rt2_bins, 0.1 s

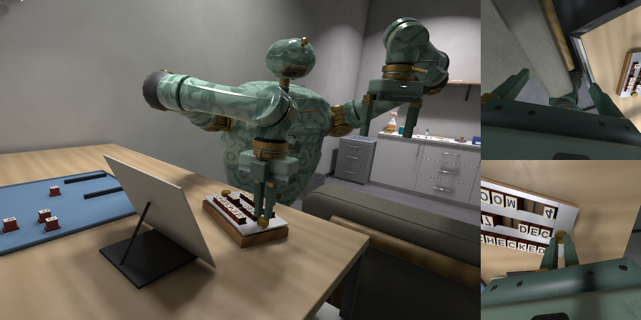R 586 -172 64, 1 -1 -100, 69 73 0, 12. L 512 142 231, 0 0 -100, 0 -100 0, 110. Base. Camera 1079 -331 301, -95 20 -24, 19 98 6

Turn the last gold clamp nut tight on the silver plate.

0 128 128 128 128 129 164 227 128 128 128 128 128 128 0 128 128 128
